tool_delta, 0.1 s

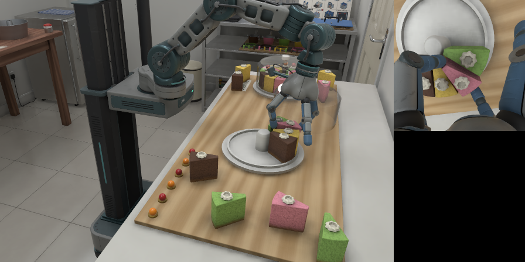R 273 474 885, -17 98 -2, 97 17 18, 70, tips 0 -45 157, 115 0 145, 0 44 157, -119 0 143. Base. Camera 574, 0 49 87, 100 0 0

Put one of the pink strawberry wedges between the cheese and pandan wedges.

R500501502502499500485t500501499i500500500m500497499r500500500 B500500500
